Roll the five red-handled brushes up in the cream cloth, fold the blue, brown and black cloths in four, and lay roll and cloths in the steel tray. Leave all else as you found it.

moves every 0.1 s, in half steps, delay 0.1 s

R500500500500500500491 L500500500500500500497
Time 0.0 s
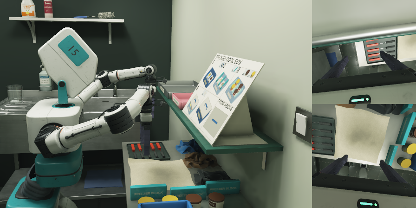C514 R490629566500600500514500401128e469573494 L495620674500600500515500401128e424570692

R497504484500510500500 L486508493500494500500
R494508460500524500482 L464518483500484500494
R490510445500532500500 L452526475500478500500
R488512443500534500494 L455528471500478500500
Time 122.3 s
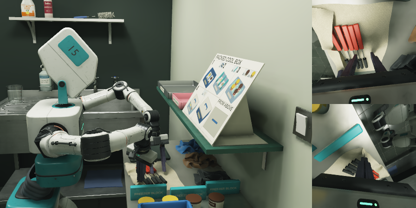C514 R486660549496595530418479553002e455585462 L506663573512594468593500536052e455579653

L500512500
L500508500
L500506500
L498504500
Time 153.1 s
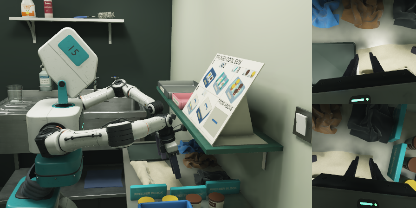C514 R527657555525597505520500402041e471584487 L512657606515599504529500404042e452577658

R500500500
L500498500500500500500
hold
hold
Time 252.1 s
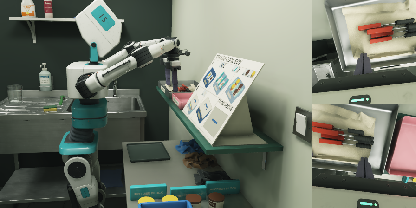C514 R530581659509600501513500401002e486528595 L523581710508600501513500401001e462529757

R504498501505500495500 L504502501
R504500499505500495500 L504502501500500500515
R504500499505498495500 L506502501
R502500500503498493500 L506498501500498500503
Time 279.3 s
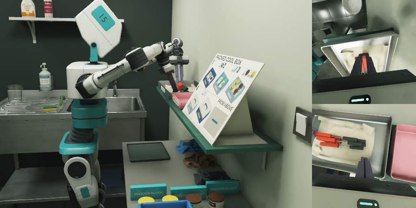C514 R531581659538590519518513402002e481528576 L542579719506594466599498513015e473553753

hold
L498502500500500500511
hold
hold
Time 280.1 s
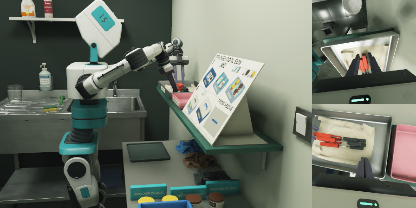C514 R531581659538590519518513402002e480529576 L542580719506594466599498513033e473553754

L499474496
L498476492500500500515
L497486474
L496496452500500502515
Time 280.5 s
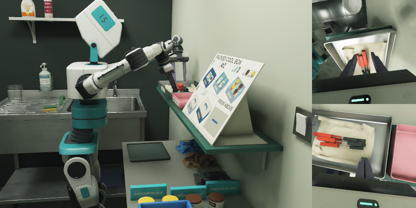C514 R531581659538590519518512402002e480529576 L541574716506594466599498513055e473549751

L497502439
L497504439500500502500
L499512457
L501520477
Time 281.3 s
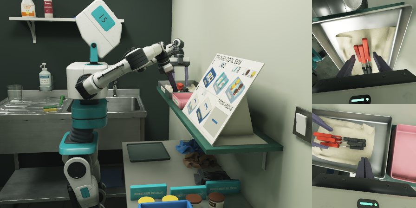C514 R531581659538590519518513402002e480529576 L541581702505594466599499513070e475553747

L500512500
hold
hold
L500500498500500500494
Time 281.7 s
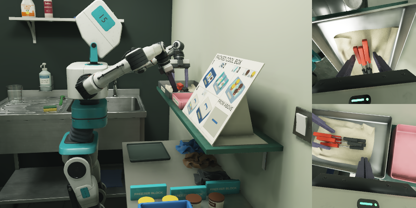C514 R531581659538590519518513402002e481529576 L541584702505594466599500513070e475555748

hold
hold
hold
hold
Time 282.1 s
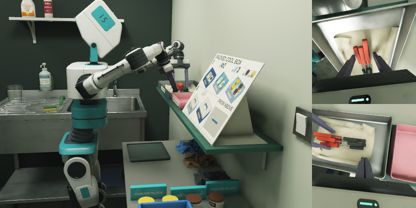C514 R531581659538590519518513402002e481529576 L541584702505594466599500513067e475555748

hold
L500500500500500500494
hold
hold
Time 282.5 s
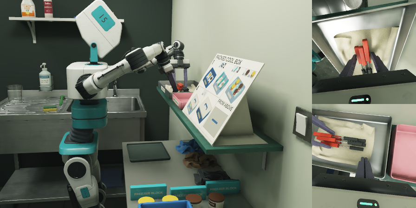C514 R531581659538590519518513402002e480529576 L541584702505594466599500513058e475555748

hold
L500500500500500500497
hold
L500500500500500500497
hold
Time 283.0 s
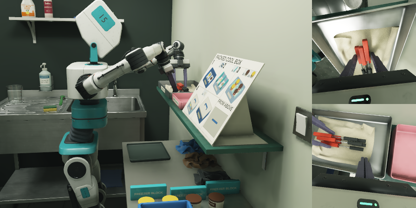C514 R531581659538590519518513402002e480529576 L541584702505594466599500513052e475555748

L500500500500500500497
hold
L500500500500500500497
hold
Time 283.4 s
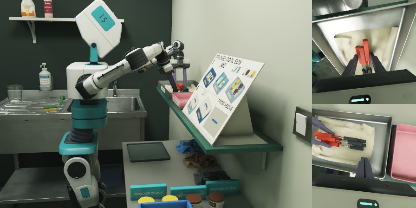C514 R531581659538590519518513402002e480529576 L541584702505594466599500513048e475555748

L500500500500500500497
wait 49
L500500500500500500483
hold
hold
hold
hold
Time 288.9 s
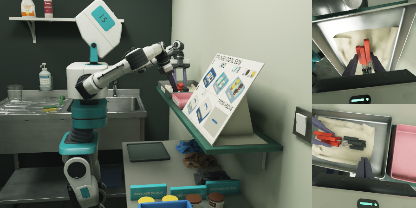C514 R531581659538590519518513402002e480529576 L541584702505594466599499513047e475555748

hold
hold
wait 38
L500500500500500502515
hold
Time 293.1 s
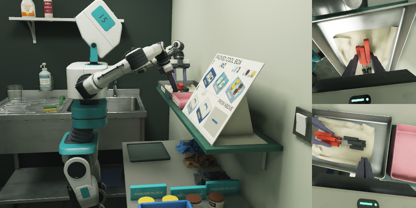C514 R531581659538590519518513402002e480529576 L541584702505594466599499513047e475555748

hold
hold
L498496500
L498480502502502500500
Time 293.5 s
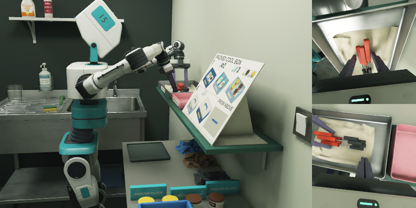C514 R531581659538590519518513402002e480529576 L541584702504594466599500513062e476555747

L499462504506504499500
L498454502506506501500
L496454503506508501496
R500500500498500502500 L495470507508516498500
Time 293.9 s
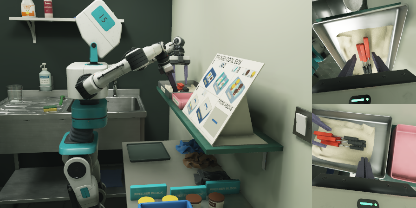C514 R531581659538590519518512402002e480529576 L541577703503595469599500511062e476549743

R500500500497500507500 L494486509510526498493
R500500502497500507500 L490494512510532498500
R502500500497502507500 L489494515508534498500
R500500500495502507500 L487496517507532496500e495482503
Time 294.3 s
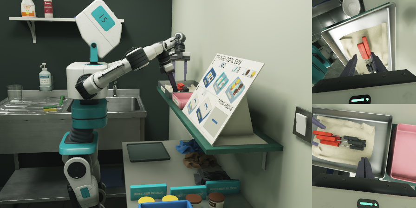C514 R531581659535592517518511402002e481528578 L539572705499597475599499490055e475542736

R500500500495500507500 L483496518510532498496e490480510
R500500500497500505500 L481498518510532498500e492482512
R500500500497502505500 L481498516508532498500e491486514
R500502500495502507500 L483498518508532498500e490486512
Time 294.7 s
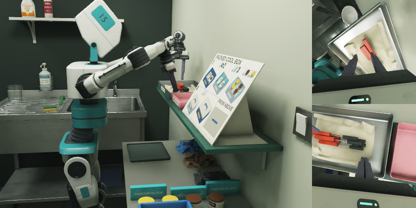C514 R531581659531594514517510402002e482528580 L536571708496598482595498469051e474539738

R500500500495500507500 L483498518508534498495e490486512
R500500500497500507500 L485498515508534498500e492488510
R500500500497502507500 L486498513507532496500e493488514
R500500500497502505500 L488500511507532494500e490490520
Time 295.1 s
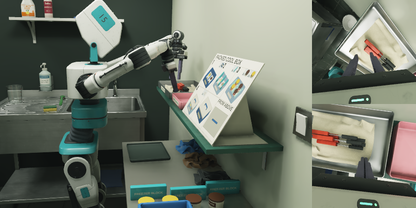C514 R531581659525596511515508401002e483528584 L532571712494599490582499443046e471535742

R500500500495500505500 L488502511505534493497e489488527
R500500500495500505500 L490504510505534493500e485488528
R500500500497500505500 L490506510505534493500e483486528
R500500500497500505500 L490508510503534493500e482486530
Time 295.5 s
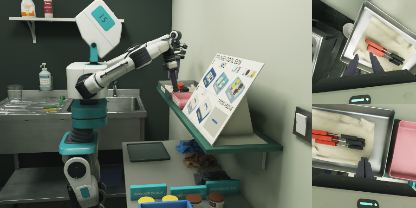C514 R531581659522597508514505401002e484528587 L530571714497600495567499426043e469533746

R500500500497502507500 L489510508503534493496e481486528
R500500500495502507500 L489510508505534493500
R500500500495500505500 L491510508505534493500
R500500500497500505500 L493508508503534493500
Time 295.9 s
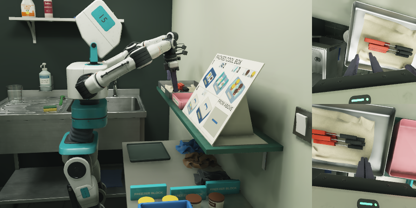C514 R531581659517598505513503401002e485528591 L527574716502600499543498410039e464531754

R500500500497500505500 L495506505505534493497
R500500500497500505500 L496504503505534493500
R500500500495502505500 L498502502505530493500
L498502502501518496500
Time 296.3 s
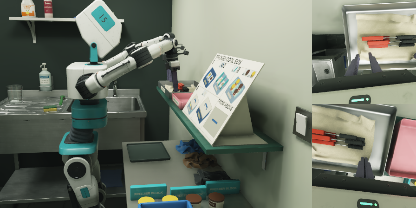C514 R531581659514599503513501401002e485528593 L526575717507600501521499402036e463532757

hold
hold
hold
L498510500500500502500
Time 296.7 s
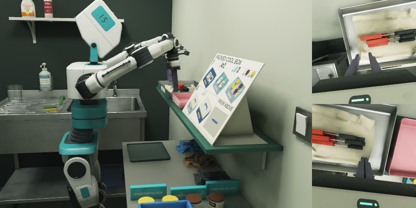C514 R531581659513599501513500401002e485528595 L526575718509600501513499401036e462532759

L498522502501500504503
L498528502499500504500
L498528502499500504500
L498526502
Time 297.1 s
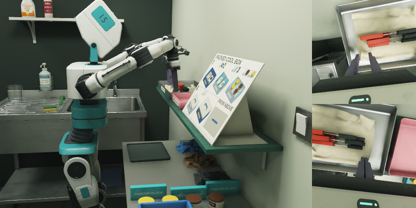C514 R531581659513599501513500401002e485528595 L526579718507600501513500401036e463534759

L498522500500500502500
L500518500
L500514500
L500508500
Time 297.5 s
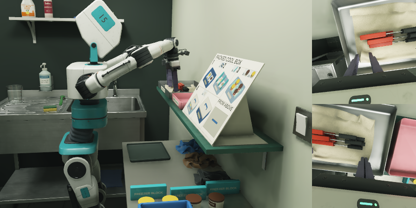C514 R531581659513599501513500401002e485528595 L526584718505600501513500401039e464536761

hold
hold
L500500500500500500493
hold
hold
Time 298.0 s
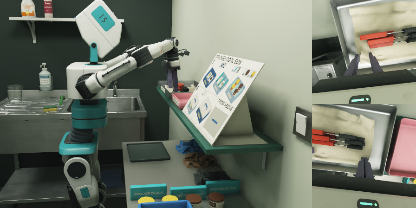C514 R531581659513599501513500401002e485528595 L526585718505600501513500401039e464537761

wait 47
L500500500500500500493
hold
hold
L500500500500500500504
hold
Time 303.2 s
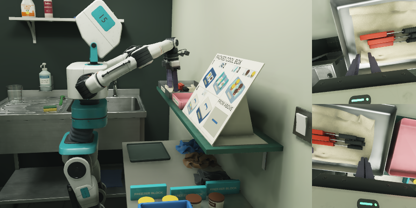C514 R531581659513599501513500401002e485528595 L526585718505600501513500401029e464537761

hold
L500500500500500500494
L502500498
hold
L500500500500500500493
hold
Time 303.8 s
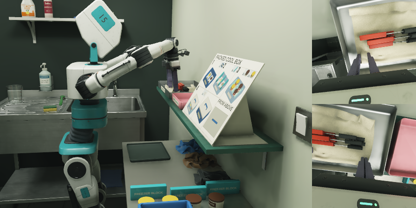C514 R531581659513599501513500401002e485528595 L526585718505600501513500401025e464537760

hold
L500500500500500500493
L500500498
L500500498500500500496
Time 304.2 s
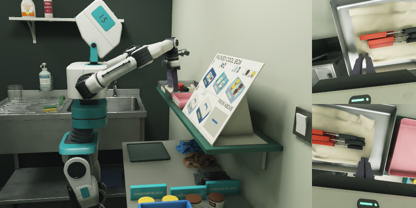C514 R531581659513599501513500401002e485528595 L526585718505600500513500401012e464537761

hold
hold
hold
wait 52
R504496501501500504500 L502488500
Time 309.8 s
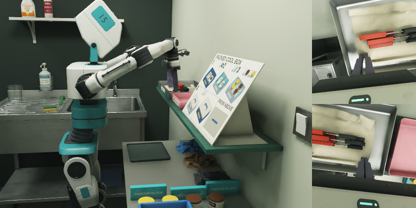C514 R531581659513599501513500401002e485528595 L526585718505600500513500401009e464537760

R508490500 L502474498500500498500
R511488502499500504500 L502466498501500496500
R513484503 L504464499
R519476504 L511464502501500496495
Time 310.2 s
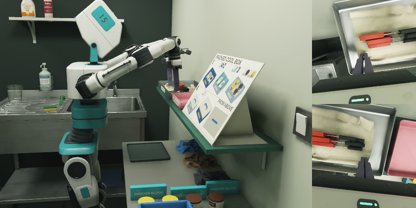C514 R533579659510600501513500401002e486528597 L526580717506600501513500401006e463535759

R525468503501498496500 L521464502501500494500
R529468502500500492500 L529470504501500494500
R531474504500500492500 L533476503501500494500
R536486505500500492500 L536488505500500492500
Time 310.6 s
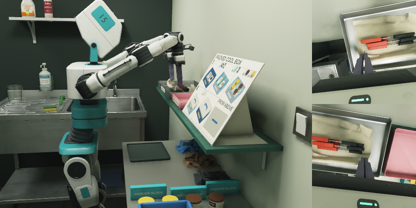C514 R538573660512599501513500401002e485527602 L530573718510599501513500401006e464532755

R538496506502500489500 L538496504502500489500
R538502504502500489500 L538502504502500489500
R535504503500500490500 L538504504502500489500
R536510505500500492500 L536510505500500492500
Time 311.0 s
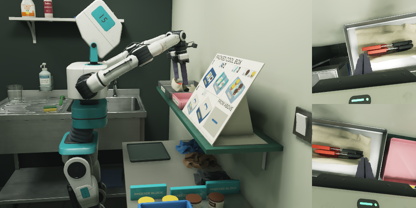C514 R546571661518598502513500401002e486527606 L538571719516599502513500401002e466531752

R534518505500500492500 L533518503500500492500
R529522504502500491500 L529522504500500492500
R521518502503500493500 L521520502501500494500e501502504
R511510502 L511510502501500496500
